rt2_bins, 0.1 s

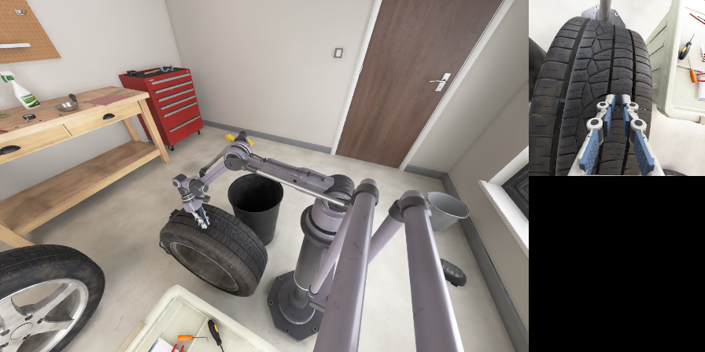R 512 73 675, -41 11 -90, -15 97 18, 13. Camera 37 403 1396, 33 -69 -64, -90 -43 0

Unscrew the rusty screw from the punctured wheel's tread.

0 127 128 130 129 128 121 204
